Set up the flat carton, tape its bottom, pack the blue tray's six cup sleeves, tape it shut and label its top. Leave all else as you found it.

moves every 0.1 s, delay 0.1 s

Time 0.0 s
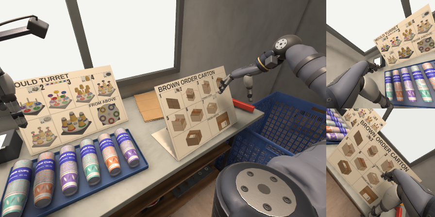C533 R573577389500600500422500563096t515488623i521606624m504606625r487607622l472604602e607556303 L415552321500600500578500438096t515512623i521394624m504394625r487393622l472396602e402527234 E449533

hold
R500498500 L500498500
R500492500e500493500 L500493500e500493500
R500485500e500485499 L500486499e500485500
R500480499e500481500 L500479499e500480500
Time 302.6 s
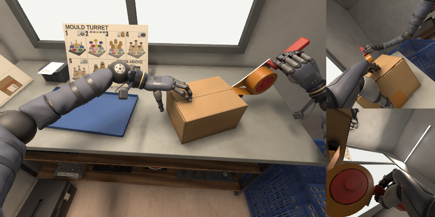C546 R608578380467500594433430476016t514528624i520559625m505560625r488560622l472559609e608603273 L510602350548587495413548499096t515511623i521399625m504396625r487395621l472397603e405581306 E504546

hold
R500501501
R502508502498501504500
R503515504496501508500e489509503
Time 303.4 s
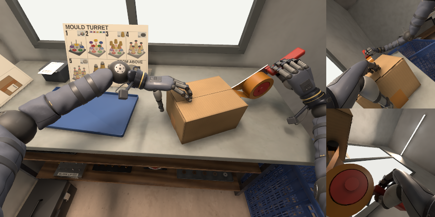C546 R610587382469502595444419484017t514528624i520559625m505560625r488560622l472559609e604606274 L510602350548587495412548499096t515511623i521399625m504395625r487395621l472397603e405581306 E504546

R502512502494502515500e487514498
R501509502495502514500e486514498
R500506501496501511500t503533487i500489495m500496499r500494497
R499504501497501507500
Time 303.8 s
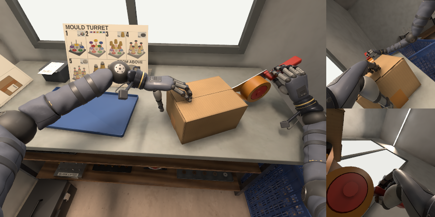C546 R611592383470504595462408492017t511526624i520557625m505559625r488560623l472561609e600611273 L510602350548587495413548499096t515511623i521400625m504395626r487395621l472397603e405581306 E504546

R499501501498500504500t506535487i500492497m500497499 Lm499506501
Rr501495498
Rt507535487
R498499500
Rt507535487
R496498500t508535487
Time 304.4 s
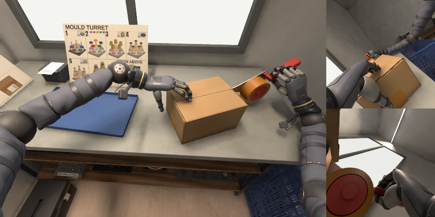C546 R611593383471504595466406494017t511526624i521557624m505559625r488561622l472561609e598613272 L510602350548587495413548499096t515511623i521400625m504396626r487395621l472397603e404581306 E504546

R495497499r500495498
R495498499
Rt509535486i500493497m499498499
R496499501
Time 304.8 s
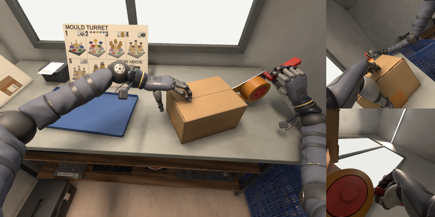C546 R611592382471504596466406494017t511526625i521556624m505559625r487561622l472562609e598613272 L510602350548587495413549499096t515511623i521400625m504396626r487395621l472397603e404581306 E504546

Rt510536486l500495499 Lm499505500
R496498500
R496493500500500500500t511536486
R496487500500500499500i499494498
R495484499500500498500t511536486l499495499
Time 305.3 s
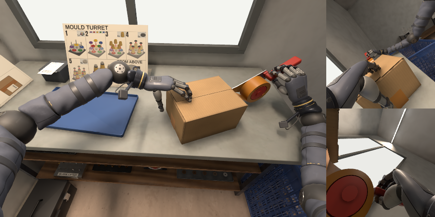C546 R611591382471504596465407494017t511526625i521556624m504560625r487561622l472562610e598614271 L510602350548587495413548499096t515511623i521400625m504396625r487395621l472397603e404581306 E504546

R495483499500500498500
R495483499501499498500t512536486 Lm500505501
R494482499501499497500l499494499
R489479497503500492500
